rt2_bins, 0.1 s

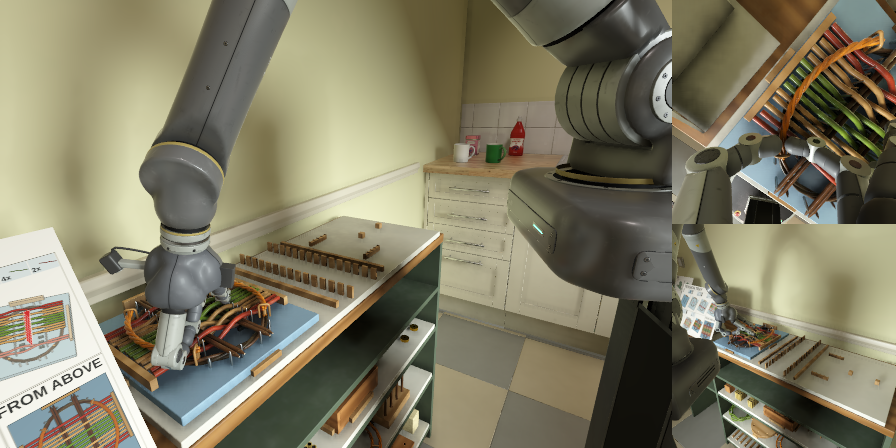R 634 125 58, 22 -3 -97, 24 -97 9, 2, tips 0 -14 158, 30 125 156, 0 11 160, -30 123 158. Base. Camera 309 518 390, 20 -93 -31, -98 -20 -4

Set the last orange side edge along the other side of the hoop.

0 128 128 128 128 128 128 255 128 123 131 128 128 128 128 135 132 128 126 130 128 128 128
